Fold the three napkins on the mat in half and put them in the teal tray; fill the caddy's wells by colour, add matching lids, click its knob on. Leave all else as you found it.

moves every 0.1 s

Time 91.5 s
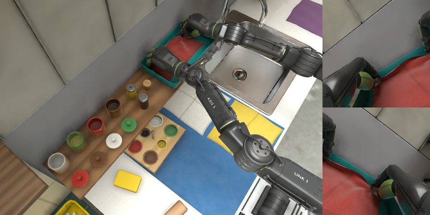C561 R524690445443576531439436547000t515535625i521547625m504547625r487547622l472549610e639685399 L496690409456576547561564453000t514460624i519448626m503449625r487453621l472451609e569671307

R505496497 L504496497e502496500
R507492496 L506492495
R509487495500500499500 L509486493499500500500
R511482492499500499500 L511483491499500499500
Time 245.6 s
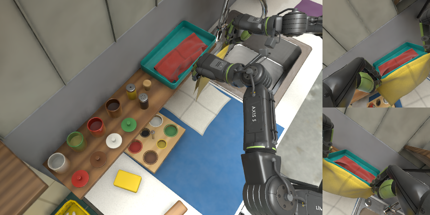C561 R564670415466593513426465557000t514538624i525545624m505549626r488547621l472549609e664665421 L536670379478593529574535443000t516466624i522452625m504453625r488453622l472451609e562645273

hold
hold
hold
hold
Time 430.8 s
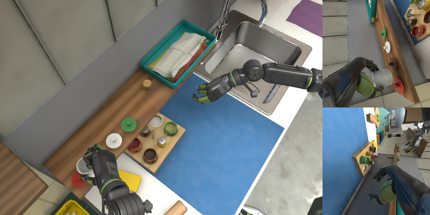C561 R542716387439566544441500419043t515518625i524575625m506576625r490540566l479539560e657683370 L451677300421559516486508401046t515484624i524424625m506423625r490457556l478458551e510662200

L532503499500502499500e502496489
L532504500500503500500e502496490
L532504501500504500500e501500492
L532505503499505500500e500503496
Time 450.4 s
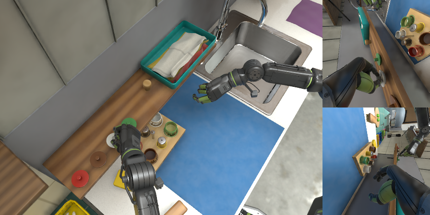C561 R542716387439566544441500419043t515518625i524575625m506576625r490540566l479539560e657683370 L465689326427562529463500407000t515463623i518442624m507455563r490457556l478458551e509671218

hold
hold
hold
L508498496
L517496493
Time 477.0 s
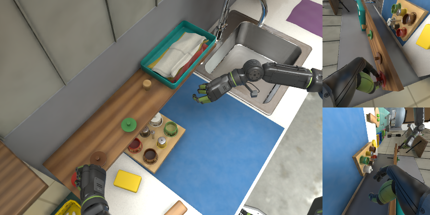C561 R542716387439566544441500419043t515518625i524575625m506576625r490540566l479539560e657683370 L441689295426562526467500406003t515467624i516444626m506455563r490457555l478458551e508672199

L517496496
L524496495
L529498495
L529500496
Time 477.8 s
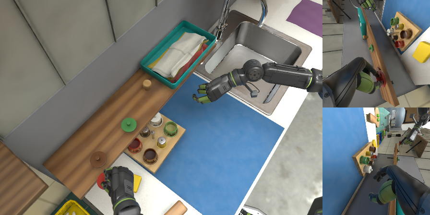C561 R542716387439566544441500419043t515518625i524575625m506576625r490540566l479539560e657683370 L461689294426562526467500406003t515467624i516444626m506455563r490457555l478458551e510670188

L523509507e500497502
L521511510500501500500e499499505
L520512512500504500500
L518516514500507500500
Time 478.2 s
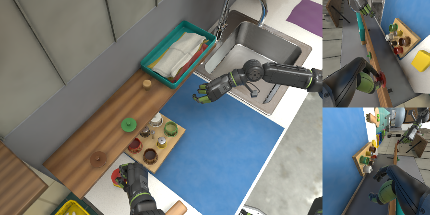C561 R542716387439566544441500419043t515518625i524575625m506576625r490540566l479539560e657683370 L472695298427562528464500407003t515467624i516444626m506455563r490457555l478458551e510670189

L518518515500509500500
L518521515500510500500
L518522515500510500500
L517523516500508500500
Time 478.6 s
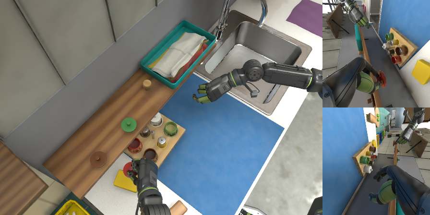C561 R542716387439566544441500419043t515518625i524575625m506576625r490540566l479539560e657683370 L478703305431562537453500412003t515467624i516444626m506455563r490457555l478458551e509674192

L516522516500505500500
L515523518
L515523520
L513524521
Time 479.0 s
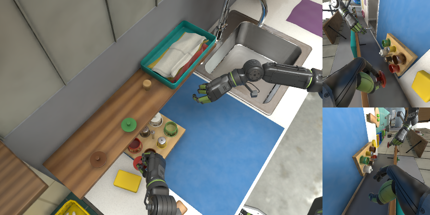C561 R542716387439566544441500419043t515518625i524575625m506576625r490540566l479539560e657683370 L486715315433562541448500415003t515467624i516444626m506455563r490457555l478458551e508680200

L510524522
L507523521
L503521519
L497518518e502507522
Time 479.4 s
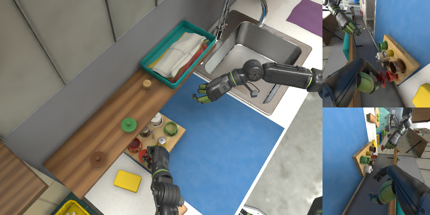C561 R542716388439566544441500419043t515518625i524575625m506576625r490540566l479539560e657683370 L489724323433562541448500415003t515467624i516444626m506455563r490457555l478458551e508686209

L491516518
L487512519
L485510519
L485506518
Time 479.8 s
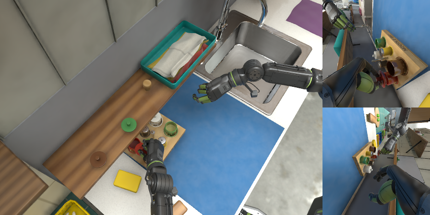C561 R542716387439566544441500419043t515518625i524575625m506576625r490540566l479539560e657683370 L483732333433562541448500415003t515467624i516444626m506455563r490457555l478458551e509687220

L486504515
L488501512
L491501509
L494502505
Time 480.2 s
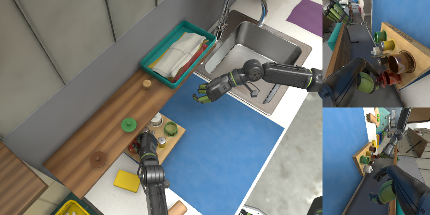C561 R542716388439566544441500419043t515518625i524575625m506576625r490540566l479539560e657683370 L478734340433562541448500415003t515467624i516444626m506455563r490457555l478458551e511687228

L497503502
L498502501t503485495e503501505
L499502501e503500505
L499502500
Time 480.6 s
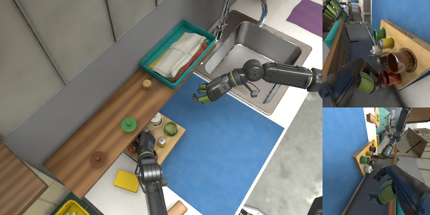C561 R542716388439566544441500419043t515518625i524575625m506576625r490540566l479539560e657683370 L476736342433562541448500415003t516467624i516444626m506455563r490457555l478458551e512687230

hold
hold
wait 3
L501499497
hold
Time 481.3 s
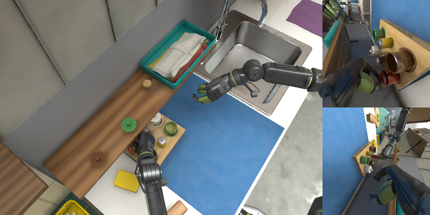C561 R542716388439566544441500419043t515518625i524575625m506576625r490540566l479539560e657683370 L476736342433562541448500415003t516467624i516444626m506455563r490457555l478458551e512688230

hold
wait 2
L501499497
L501500497
L501501498
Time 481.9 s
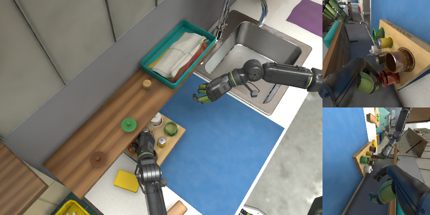C561 R542716388439566544441500419043t515518625i524575625m506576625r490540566l479539560e657683370 L476737341433562541448500415003t516467624i516444626m506455563r490457555l478458551e512688230

L501501498t501486496
L502501498
L502502498
L501502498
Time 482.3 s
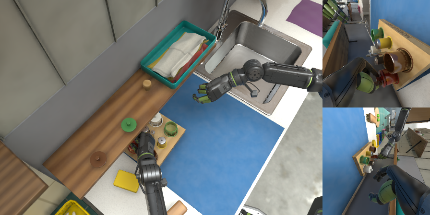C561 R542716388439566544441500419043t515518625i524575625m506576625r490540566l479539560e657683370 L476738341433562541448500415003t515467624i516444626m506455563r490457555l478458551e512688230

L501502498
L501502498
L501502498
L501501498
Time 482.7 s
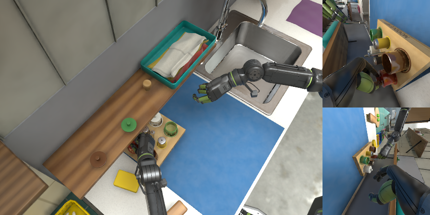C561 R542716388439566544441500419043t515518625i524575625m506576625r490540566l479539560e657683370 L476739341433562541448500415003t515467624i516444626m506455563r490457555l478458551e513689230

hold
L502501498
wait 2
Lt502489496i502511496
Lt501496499i501504499
Lt500501500i500499500
Lt500503500i499497500
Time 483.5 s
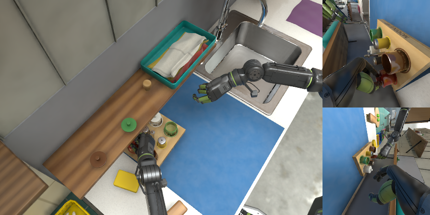C561 R542716388439566544441500419043t515518625i524575625m506576625r490540566l479539560e657683370 L476739341433562541448500415004t515468624i516443626m506455563r490457555l478458551e513690230

Lt500505500i499495500
L501500498t500506500i499490500m500502503r500502504l501502502
Lt500503500i499490499m500501504l500501503
Lt501500500i499491499m500501508r500502507l501502506
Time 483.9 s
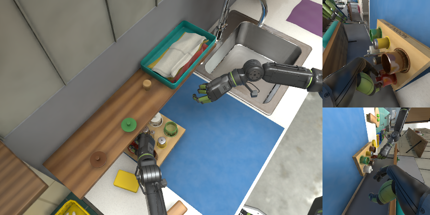C561 R542716387439566544441500419043t515518625i524575625m506576625r490540566l479539560e657683370 L476740341433562541448500415012t515473624i515437625m506456565r490458558l478459552e513690230

Lt501501500i500492499r500500504l500501504
L502497498i500495500m500499504r500500502l500500502
L502494498t501503500i500499501m500500502r500500502l500500502
L501490498i500502501m500500502l501501502
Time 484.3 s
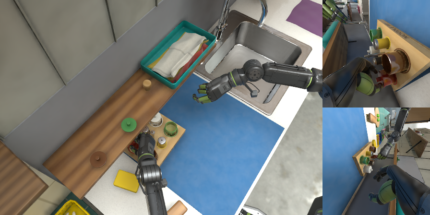C561 R542716388439566544441500419043t515518625i524575625m506576625r490540566l479539560e657683370 L476739341433562541448500415018t515475624i515427625m506456572r490459563l478460557e513689230

L502488497m500500502r500501503l501501503
L507488493i500501500m500500502r500500502
L512489488t500502500r500500502
L516489484i500499500
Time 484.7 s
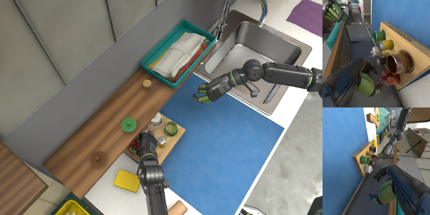C561 R542716388439566544441500419043t515518625i524575625m506576625r490540566l479539560e657683370 L478735340433562541448500415019t515477624i515429625m506457574r490459566l479461560e511687226

L517488482t500501500
L516487481
L514487480
L511486479
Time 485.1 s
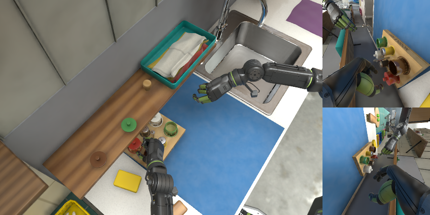C561 R542716387439566544441500419043t515518625i524575625m506576625r490540566l479539560e657683370 L484730332433562541448500415021t515478624i515428625m506457574r490459566l479461560e509686217

L509486478e497491480
L506485479
L503485481
L501490488
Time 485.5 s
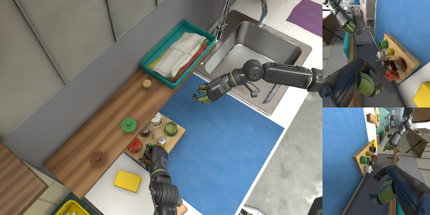C561 R542716387439566544441500419043t515518625i524575625m506576625r490540566l479539560e657683370 L488724323433562541448500415021t515478624i515428625m506457574r490459566l479461560e508682208

hold
hold
hold
hold
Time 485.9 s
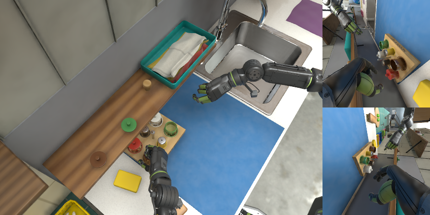C561 R542716387439566544441500419043t515518625i524575625m506576625r490540566l479539560e657683370 L487722322433562541448500415021t515478624i515428625m506457574r490459566l479461560e508681207

hold
hold
L500499499
L500499500
hold
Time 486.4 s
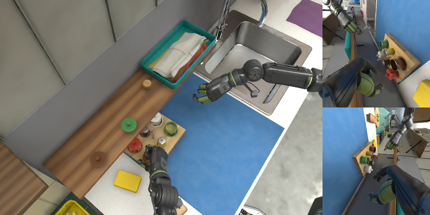C561 R542716387439566544441500419043t515518625i524575625m506576625r490540566l479539560e657683370 L487722322433562541448500415021t515478624i515428625m506457574r490459566l479461560e508681207

hold
hold
L499488491500498500500
L496476484500495500500
L494469481501492500500
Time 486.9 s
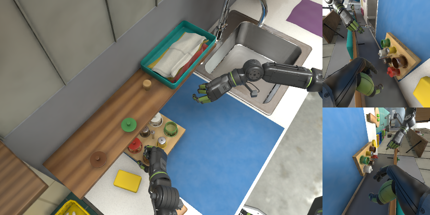C561 R542716388439566544441500419043t515518625i524575625m506576625r490540566l479539560e657683370 L486717319432562539451500413021t515478624i515428625m506457574r490459566l479461560e508679204

L493468481501491500500
L491468482500491500500
L490469483500493500500
L488471485
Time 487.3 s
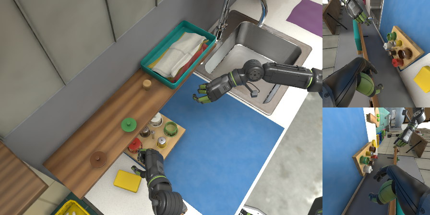C561 R542716387439566544441500419043t515518625i524575625m506576625r490540566l479539560e657683370 L482704311428562530462501408021t515478624i515428625m506457574r490459566l479461560e508674199

L486472486
L483472488
L481474490
L481480493e502489500
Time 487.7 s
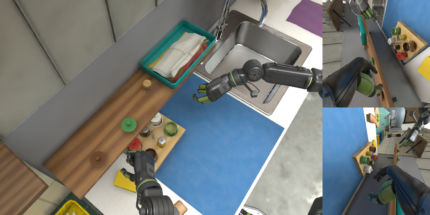C561 R542716387439566544441500419043t515518625i524575625m506576625r490540566l479539560e657683370 L474692306427562530462501407021t515478624i515428625m506457574r490459566l479461560e509669196

L482486495e501492503
L484493498
L485497501
L484500503
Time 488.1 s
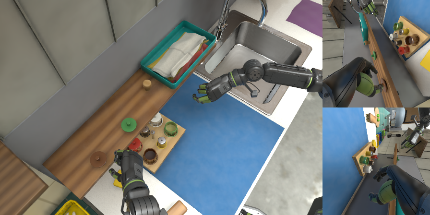C561 R542716387439566544441500419043t515518625i524575625m506576625r490540566l479539560e657683370 L467689305427562530462500407021t515478624i515428625m506457574r490459566l479461560e509668197

L484500504
L485500504
L487500504
L491499502
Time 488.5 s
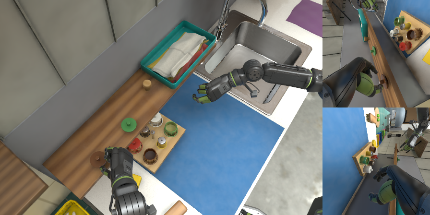C561 R542716387439566544441500419043t515518625i524575625m506576625r490540566l479539560e657683370 L459689308427562530462500407021t515478624i515428625m506457574r490459566l479461560e508669201

L494499501
hold
hold
hold
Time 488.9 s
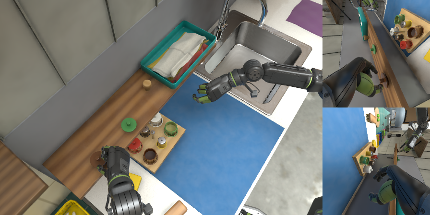C561 R542716387439566544441500419043t515518625i524575625m506576625r490540566l479539560e657683370 L458689308427562530462501407021t515478624i515428625m506457574r490459566l479461560e508669203

L499500499t500497500i500503500r500500499l500500499
L497502500t501492499i501508499m500500497r500500497l500499498
L495503501t500497500i500503500m500499500r500501500l500499500
L494504501t500501500i500499500m500500501l500500501
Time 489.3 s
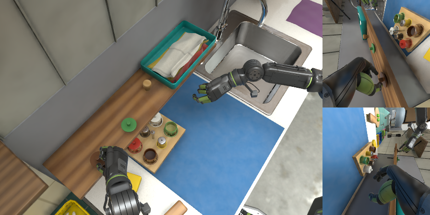C561 R542716387439566544441500419043t515518625i524575625m506576625r490540566l479539560e657683370 L456691309427562530463500407014t516473624i516433625m506456573r490460565l479461559e508670204

L494503501
L496502501t499501500i499500500
L497501501
L497501501i499500500
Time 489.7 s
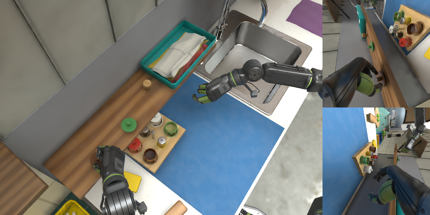C561 R542716387439566544441500419043t515518625i524575625m506576625r490540566l479539560e657683370 L453692310427562530462500407016t515475624i515431625m506457574r490460566l478461560e508671205

L497501500t501495499i501505499m500500499r500499499l501500499
L498500500t500501500i500501500m500499500r500499500l501500500
Lt501497499i501504499m500500499l500500499
L500499499t501492498i501508498m500500497r500500497l500500498
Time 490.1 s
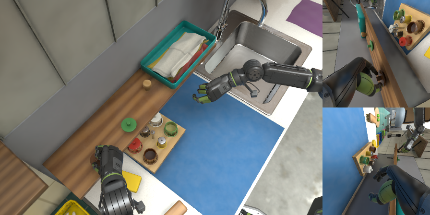C561 R542716387439566544441500419043t515518625i524575625m506576625r490540566l479539560e657683370 L452693310427562530463500407012t515473623i516435625m506457574r490460566l479461559e508671207

Lt501487497i502513497
Lm500500497r500500497l501499497
Lt499508502i498492502m500500502r500500502l500500502
Lt499510503i498489503r500500502l500500502
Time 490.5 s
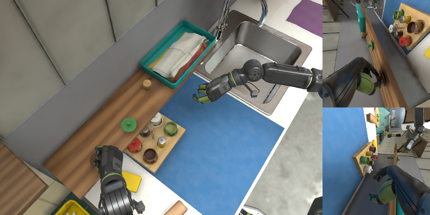C561 R542716387439566544441500419043t515518625i524575625m506576625r490540566l479539560e657683370 L452693310427562530463500407004t516467623i516440624m507457571r490460563l479461557e508671207

Lt499510503i498489502
Lt500496501i500503501m500500502r500500501l500500501
Lt500491500i500508500r500500501
Lt500490499i501508499
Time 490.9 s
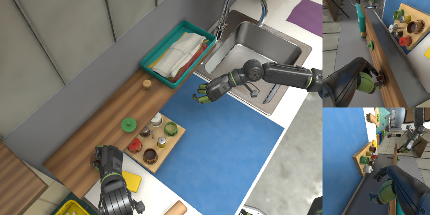C561 R542716387439566544441500419043t515518625i524575625m506576625r490540566l479539560e657683370 L452693310427562530463500407007t515468625i515437626m507457574r490460566l478461560e508671207

Lt500493499i501509499
Lt500494500i501507500
Lt500497499i500504499
Lt501491497i501508497m500500498r500500498l501500498
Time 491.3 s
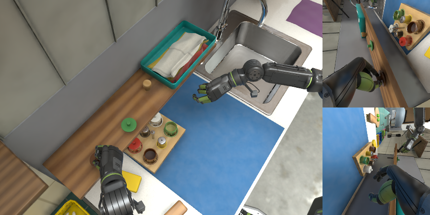C561 R542716387439566544441500419043t515518625i524575625m506576625r490540566l479539560e657683370 L452693310427562530463500407003t515466625i516441626m507457575r490460566l478461560e508671207

Lt501486494i502513494m500500497r500500497
Lt502485495m500500497l501500497
Lt502484495i503515495m500500497r500500497
Lm500500497r500500497l501500497
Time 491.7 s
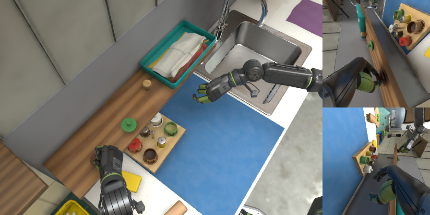C561 R542716387439566544441500419043t515518625i524575625m506576625r490540566l479539560e657683370 L452693310427562530463501407001t515465624i516441626m507456571r490460562l479461556e508671207

Lm500500497r500500497
Lm500500497r500500497l500500498
Lm500500497r500500497l500500498
hold
Lm500500497r499499498l500499498
